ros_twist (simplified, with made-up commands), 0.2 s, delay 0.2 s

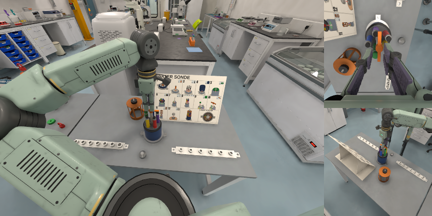R 594 -52 242, -1 2 -100, -95 30 2, 24. Base. Camera 235 -20 580, 69 -17 -71, -24 -97 0

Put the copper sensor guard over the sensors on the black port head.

twist: {linear: {x: 0.154, y: 0.068, z: -0.004}, angular: {x: -0.01, y: 0.00, z: 0.64}}
gripper: {position: 0.056}
cmd_vel: {linear: {x: 0.000, y: 0.000}, angular: {z: 0.00}}
